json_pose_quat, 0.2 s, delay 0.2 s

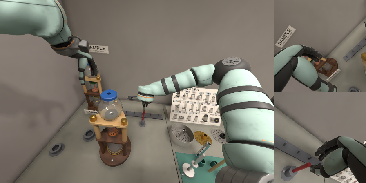R 520 -292 953, 0 0 -100, 71 -70 0, 21, tips 13 23 104, 20 57 105, 5 57 106. L 528 -17 1199, -1 3 -100, -88 47 2, 69, tips 12 2 104, 20 -80 105, 6 -80 105. Base. Head -25 26. Camera 160 -40 1362, 74 -38 -56, -42 -90 7
{"right": {"position": [0.520, -0.292, 0.953], "rotation": [0.002, 0.923, 0.385, -0.001], "gripper": 0.021, "thumb": [0.013, 0.023, 0.104], "index": [0.020, 0.057, 0.105], "middle": [0.005, 0.057, 0.106]}, "left": {"position": [0.528, -0.017, 1.199], "rotation": [0.002, -0.512, 0.859, 0.015], "gripper": 0.069, "thumb": [0.012, 0.002, 0.104], "index": [0.020, -0.080, 0.105], "middle": [0.006, -0.080, 0.105]}, "base": [0.000, 0.000, 0.000], "head": [-0.440, 0.451]}

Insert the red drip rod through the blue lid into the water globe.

{"right": {"position": [0.520, -0.292, 0.952], "rotation": [0.002, 0.923, 0.384, 0.000], "gripper": 0.023, "thumb": [0.013, 0.022, 0.104]}, "left": {"position": [0.596, 0.022, 1.185], "rotation": [0.001, -0.433, 0.901, 0.002]}, "head": [-0.438, 0.453]}
